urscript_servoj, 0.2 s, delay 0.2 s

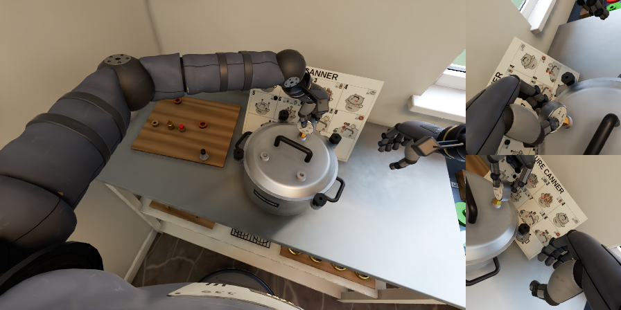R joints 14 42 0 123 47 -90 9, 482 -301 277, 0 0 -100, 96 27 0, 34, tips 16 22 124, 21 71 125, 4 72 125, -13 72 121, -28 74 109. L joints 79 10 -90 76 67 -50 21, 587 -109 251, 1 -1 -100, -63 78 -1, 13, tips 24 -31 124, 24 -63 126, 7 -55 124, -10 -43 56, -22 -42 51. Torso joints 891. Base. Head 12 57. Camera 118 13 730, 54 11 -84, 20 -98 0
servoj([0.2467, 0.7295, -0.0084, 2.1441, 0.8126, -1.5699, 0.1612]) # right
rq_move(164) # right
set_thumb([0.016, 0.022, 0.124]) # right
set_index([0.021, 0.071, 0.125]) # right
set_middle([0.004, 0.072, 0.125]) # right
set_ring([-0.013, 0.072, 0.121]) # right
set_little([-0.028, 0.074, 0.109]) # right
servoj([1.3872, 0.1685, -1.5739, 1.3336, 1.1773, -0.8717, 0.3685]) # left
rq_move(221) # left
set_thumb([0.024, -0.031, 0.124]) # left
set_index([0.024, -0.063, 0.126]) # left
set_middle([0.007, -0.055, 0.124]) # left
set_ring([-0.010, -0.043, 0.056]) # left
set_little([-0.022, -0.042, 0.051]) # left
set_torso([0.891])
set_base([0.000, 0.000, 0.0000])
set_head([0.2008, 0.9912])

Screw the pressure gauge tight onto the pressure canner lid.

servoj([0.2466, 0.7298, -0.0079, 2.1451, 0.8131, -1.5705, 0.1617]) # right
set_thumb([0.015, 0.022, 0.124]) # right
set_index([0.022, 0.072, 0.125]) # right
servoj([1.3813, 0.1681, -1.5748, 1.3253, 1.2005, -0.8725, 0.3302]) # left
rq_move(205) # left
set_thumb([0.024, -0.028, 0.124]) # left
set_index([0.024, -0.067, 0.127]) # left
set_middle([0.007, -0.058, 0.124]) # left
set_ring([-0.010, -0.042, 0.056]) # left
set_little([-0.021, -0.042, 0.051]) # left
set_base([0.000, 0.000, -0.0001])
